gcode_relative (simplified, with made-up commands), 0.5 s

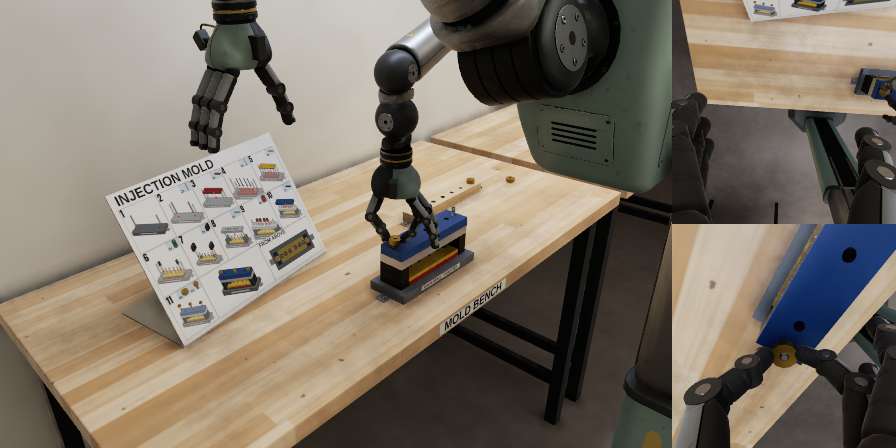R 407 58 133, 0 0 -100, -81 -59 0, 18, tips 0 -18 145, 23 78 145, 0 18 146, -23 78 145. L 439 350 413, 0 0 -100, 0 -100 0, 126, tips 0 76 145, 23 -74 147, 0 -74 147, -23 -74 147. Base. Camera -247 810 655, 66 -60 -45, -69 -73 -4

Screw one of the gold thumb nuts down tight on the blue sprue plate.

T1 G91 G1 X-2.7 Y0.8 Z0.1 A-0.6 B0.0 C-56.7 S3.0
